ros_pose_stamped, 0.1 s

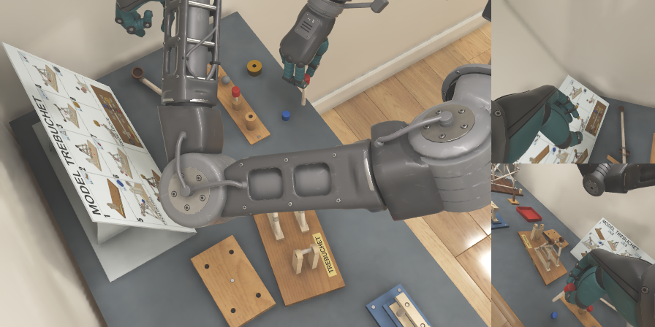R 366 74 197, 0 0 -100, 9 100 0, 10, tips 15 34 124, 24 60 125, 6 57 125, -10 43 56. L 574 236 342, -6 2 -100, -81 -59 4, 26, tips 15 -26 124, 24 -68 126, 7 -67 126, -10 -40 66. Base. Camera 8 634 1108, 32 -34 -89, -77 -63 -4
right_pose: {position: {x: 0.3656, y: 0.0738, z: 0.1974}, orientation: {x: -0.043, y: -0.999, z: 0.002, w: 0.001}}
right_gripper: {position: 0.0101}
right_thumb: {thumb_x: 0.0155, thumb_y: 0.0335, thumb_z: 0.1239}
right_index: {index_x: 0.0237, index_y: 0.0601, index_z: 0.1252}
right_middle: {middle_x: 0.0063, middle_y: 0.0572, middle_z: 0.1254}
right_ring: {ring_x: -0.0101, ring_y: 0.0430, ring_z: 0.0559}
left_pose: {position: {x: 0.5738, y: 0.2359, z: 0.3423}, orientation: {x: 0.892, y: -0.452, z: -0.028, w: 0.005}}
left_gripper: {position: 0.0262}
left_thumb: {thumb_x: 0.0150, thumb_y: -0.0263, thumb_z: 0.1241}
left_index: {index_x: 0.0241, index_y: -0.0676, index_z: 0.1255}
left_middle: {middle_x: 0.0066, middle_y: -0.0675, middle_z: 0.1256}
left_ring: {ring_x: -0.0098, ring_y: -0.0401, ring_z: 0.0661}
base: {forward: 0.0000, left: 0.0000, turn_left: 0.000}

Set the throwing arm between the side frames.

right_pose: {position: {x: 0.3656, y: 0.0743, z: 0.1968}, orientation: {x: -0.043, y: -0.999, z: 0.003, w: 0.004}}
right_gripper: {position: 0.0000}
right_thumb: {thumb_x: 0.0162, thumb_y: 0.0438, thumb_z: 0.1207}
right_index: {index_x: 0.0227, index_y: 0.0548, index_z: 0.1236}
right_middle: {middle_x: 0.0061, middle_y: 0.0529, middle_z: 0.1236}
right_ring: {ring_x: -0.0101, ring_y: 0.0426, ring_z: 0.0561}
left_pose: {position: {x: 0.5862, y: 0.2262, z: 0.3119}, orientation: {x: 0.942, y: -0.335, z: -0.033, w: 0.001}}
left_gripper: {position: 0.0261}
left_thumb: {thumb_x: 0.0149, thumb_y: -0.0270, thumb_z: 0.1242}
left_index: {index_x: 0.0240, index_y: -0.0676, index_z: 0.1255}
left_ring: {ring_x: -0.0098, ring_y: -0.0401, ring_z: 0.0662}
